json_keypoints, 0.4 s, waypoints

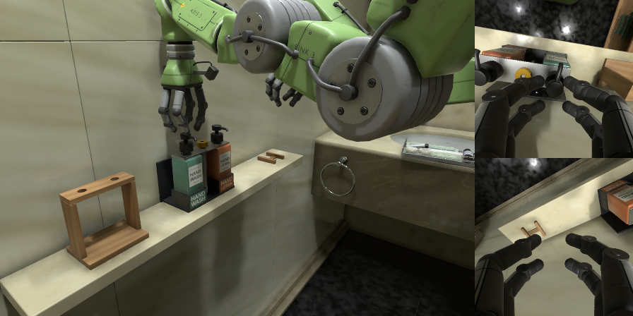R 513 -248 235, 32 -4 -95, 40 91 10, 29, tips 18 -23 147, 18 23 147, -18 22 147, -18 -22 146. L 600 46 205, 0 0 -100, -13 99 0, 22, tips 18 19 147, 18 -19 147, -18 -19 147, -18 20 146. Base. Camera 67 532 386, 58 -74 -35, -79 -61 -1
{"right": {"points": [474.3, -243.3, 348.3, 503.0, -270.5, 232.3, 522.8, -225.5, 237.2], "thumb": [18.2, -22.7, 146.8], "index": [18.4, 22.7, 146.8], "middle": [-18.4, 22.3, 146.7], "ring": [-18.4, -22.2, 146.3]}, "left": {"points": [599.1, 45.9, 324.7, 596.9, 67.1, 204.7, 602.6, 25.2, 204.6], "thumb": [18.4, 19.0, 146.6], "index": [18.4, -19.2, 146.7], "middle": [-18.4, -19.1, 146.7], "ring": [-18.4, 19.7, 146.3]}, "base": [0.0, 0.0, 0.000]}

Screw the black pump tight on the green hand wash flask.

{"right": {"points": [474.3, -243.2, 348.0, 503.0, -270.4, 232.0, 522.8, -225.4, 236.9], "thumb": [18.0, -22.7, 146.6], "index": [18.4, 22.6, 146.8], "middle": [-18.4, 21.5, 146.0], "ring": [-18.4, -22.3, 146.2]}, "left": {"points": [598.7, 46.6, 324.4, 581.7, 58.2, 204.3, 616.8, 34.8, 204.5], "thumb": [18.5, 19.3, 146.5], "index": [18.4, -19.8, 146.8], "middle": [-18.4, -19.6, 146.4], "ring": [-18.4, 19.5, 146.2]}, "base": [0.1, 0.0, 0.000]}
